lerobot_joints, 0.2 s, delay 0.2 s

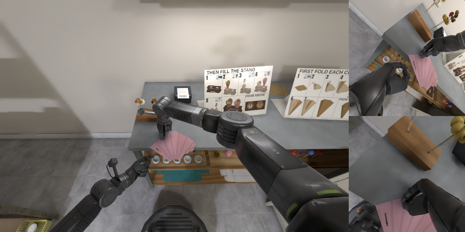R joints 69 -3 -91 52 70 -75 56, 476 67 14, -54 -1 -84, 84 2 -54, 0, tips 15 40 124, 23 48 124, 6 48 124, -10 41 60, -22 41 55. L joints -20 35 -22 119 36 -28 93, 317 94 17, 22 -94 -24, -77 -32 56, 0, tips 33 -78 94, 29 -110 121, 5 -40 64, -10 -38 59, -22 -38 54. Torso joints 388. Base. Head 0 47. Camera 70 1 630, 68 0 -73, 0 -100 0
{"right_j1.pos": 69.4, "right_j2.pos": -3.1, "right_j3.pos": -90.5, "right_j4.pos": 51.5, "right_j5.pos": 69.8, "right_j6.pos": -75.0, "right_j7.pos": 56.1, "right_grip.pos": 0, "right_thumb_x.pos": 15.0, "right_thumb_y.pos": 40.1, "right_thumb_z.pos": 123.8, "right_index_x.pos": 23.1, "right_index_y.pos": 47.9, "right_index_z.pos": 124.4, "right_middle_x.pos": 5.6, "right_middle_y.pos": 48.0, "right_middle_z.pos": 123.6, "right_ring_x.pos": -9.9, "right_ring_y.pos": 41.3, "right_ring_z.pos": 60.0, "right_little_x.pos": -21.8, "right_little_y.pos": 40.7, "right_little_z.pos": 54.7, "left_j1.pos": -20.5, "left_j2.pos": 34.7, "left_j3.pos": -22.4, "left_j4.pos": 119.0, "left_j5.pos": 35.6, "left_j6.pos": -28.0, "left_j7.pos": 93.4, "left_grip.pos": 0, "left_thumb_x.pos": 33.0, "left_thumb_y.pos": -78.1, "left_thumb_z.pos": 94.3, "left_index_x.pos": 29.0, "left_index_y.pos": -109.7, "left_index_z.pos": 121.1, "left_middle_x.pos": 5.4, "left_middle_y.pos": -40.2, "left_middle_z.pos": 64.2, "left_ring_x.pos": -9.6, "left_ring_y.pos": -38.1, "left_ring_z.pos": 59.0, "left_little_x.pos": -21.8, "left_little_y.pos": -37.8, "left_little_z.pos": 54.1, "t1.pos": 388.3, "forward.pos": 0.0, "left.pos": 0.0, "turn_left.pos": 0.0, "pan.pos": -0.2, "tilt.pos": 47.2}

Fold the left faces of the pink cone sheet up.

{"right_j1.pos": 69.1, "right_j2.pos": -3.1, "right_j3.pos": -90.7, "right_j4.pos": 51.6, "right_j5.pos": 69.6, "right_j6.pos": -75.0, "right_j7.pos": 56.2, "right_grip.pos": 0, "right_thumb_x.pos": 15.6, "right_thumb_y.pos": 43.8, "right_thumb_z.pos": 122.7, "right_index_x.pos": 23.6, "right_index_y.pos": 48.8, "right_index_z.pos": 125.0, "right_middle_x.pos": 6.1, "right_middle_y.pos": 49.1, "right_middle_z.pos": 124.3, "right_ring_x.pos": -10.0, "right_ring_y.pos": 41.5, "right_ring_z.pos": 59.9, "right_little_x.pos": -21.0, "right_little_y.pos": 40.3, "right_little_z.pos": 53.9, "left_j1.pos": -17.9, "left_j2.pos": 33.6, "left_j3.pos": -23.3, "left_j4.pos": 117.2, "left_j5.pos": 35.9, "left_j6.pos": -28.8, "left_j7.pos": 93.2, "left_grip.pos": 0, "left_thumb_x.pos": 32.9, "left_thumb_y.pos": -78.0, "left_thumb_z.pos": 94.2, "left_index_x.pos": 29.0, "left_index_y.pos": -109.7, "left_index_z.pos": 121.2, "left_middle_x.pos": 5.4, "left_middle_y.pos": -40.2, "left_middle_z.pos": 64.3, "left_ring_x.pos": -9.6, "left_ring_y.pos": -38.2, "left_ring_z.pos": 59.0, "left_little_x.pos": -21.7, "left_little_y.pos": -37.8, "left_little_z.pos": 54.0, "t1.pos": 388.0, "forward.pos": 0.0, "left.pos": 0.1, "turn_left.pos": 0.0, "pan.pos": -0.2, "tilt.pos": 47.2}
